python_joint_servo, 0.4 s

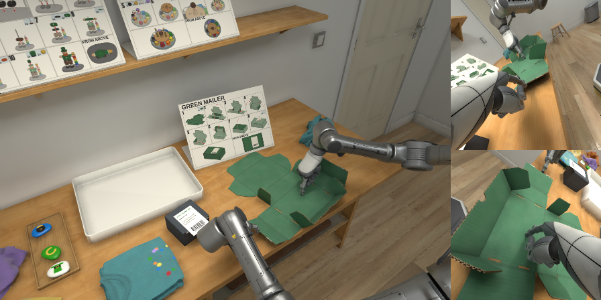R joints 44 20 -39 87 51 -92 -25, 638 -94 858, -9 -36 -93, 22 90 -38, 0, tips 27 85 102, 31 119 131, 5 44 70, -11 41 63. L joints 27 45 -18 85 90 -76 -62, 623 327 853, 3 -14 -99, -22 97 -14, 0, tips 27 -86 101, 31 -117 131, 6 -43 70, -11 -41 63. Torso joints 784. Base. Camera 174 795 1780, 59 -52 -62, -67 -74 -2
right.servo_j([0.766, 0.357, -0.681, 1.512, 0.891, -1.599, -0.444])
right.gripper.move(0.000)
right.move_thumb(0.027, 0.085, 0.102)
right.move_index(0.031, 0.119, 0.131)
right.move_middle(0.005, 0.044, 0.070)
right.move_ring(-0.011, 0.041, 0.063)
left.servo_j([0.476, 0.792, -0.312, 1.489, 1.569, -1.332, -1.080])
left.gripper.move(0.000)
left.move_thumb(0.027, -0.086, 0.101)
left.move_index(0.031, -0.117, 0.131)
left.move_middle(0.006, -0.043, 0.070)
left.move_ring(-0.011, -0.041, 0.063)
torso.move(0.784)
base.move(0.000, 0.000, 0.000)

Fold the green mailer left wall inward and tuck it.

right.servo_j([0.772, 0.350, -0.705, 1.489, 0.874, -1.607, -0.438])
right.move_index(0.033, 0.129, 0.126)
right.move_middle(0.006, 0.044, 0.070)
right.move_ring(-0.011, 0.040, 0.064)
left.servo_j([0.457, 0.767, -0.271, 1.488, 1.628, -1.313, -1.104])
left.move_thumb(0.028, -0.086, 0.101)
left.move_index(0.033, -0.134, 0.123)
left.move_middle(0.006, -0.043, 0.069)
left.move_ring(-0.011, -0.040, 0.063)
base.move(0.000, 0.000, -0.001)
